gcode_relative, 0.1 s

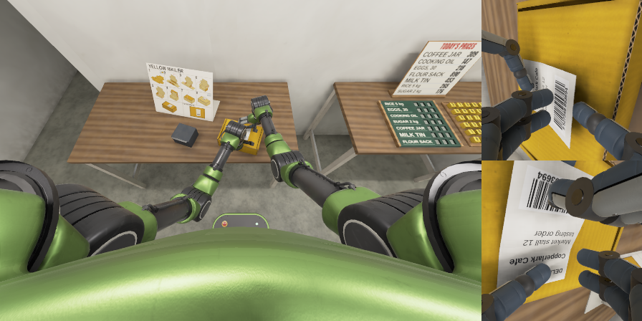R 674 -16 106, 12 59 -80, -10 81 58, 25, tips 0 -19 144, 12 23 146, -12 23 146. L 592 -8 110, 66 -20 -73, -70 21 -68, 18, tips 0 18 146, 12 -16 146, -12 -17 147. Base. Head 0 66. Camera 91 -1 911, 41 0 -91, 0 -100 0

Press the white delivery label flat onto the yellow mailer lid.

T1 G91 G1 X-0.4 Y0.1 Z0.3 A0.0 B0.0 C0.0 S60.0
T1 M100 (thumb) 0.0 -1.3 -0.1
T2 G91 G1 X-5.2 Y2.1 Z0.8 A0.0 B0.0 C0.0 S21.0
